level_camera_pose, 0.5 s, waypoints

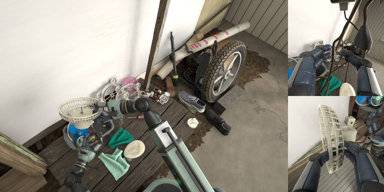R -173 737 396, -91 41 2, 35 78 -52, 0, tips 0 7 138, 12 18 149, -12 17 149. L -182 933 378, 31 -6 95, 90 -31 -32, 23, tips 0 21 145, 12 -20 147, -12 -19 147. Camera 1340, 7 82 56, 100 -8 0
R457684349409541502535578448000t500500500i500500500m500500500 L455733345531494595590469468023t500500500i500500500m500500500

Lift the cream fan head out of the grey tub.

R457684349409541502534579448000t500521482i500466483m500467484 L454734344533500594589468469024
